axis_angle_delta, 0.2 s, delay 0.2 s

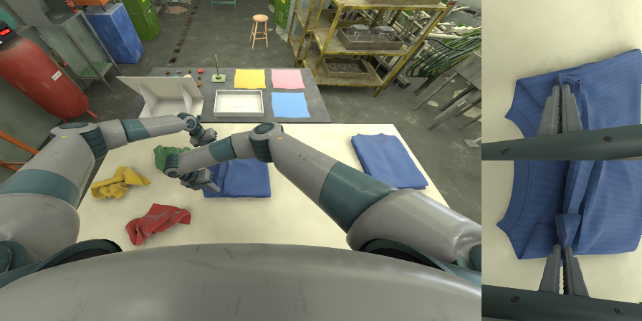R 413 119 869, 0 -45 -89, -1 -89 45, 6. L 629 118 869, 0 -45 -89, -1 -89 45, 3. Base. Head 0 58. Camera 126 3 1598, 53 0 -85, 0 -100 0

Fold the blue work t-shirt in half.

right position: -0.1 0.2 0.1; gripper: 2.2
left position: -0.1 0.2 0.2; rotation: -0.96 -0.23 0.14 0.1; gripper: 2.2
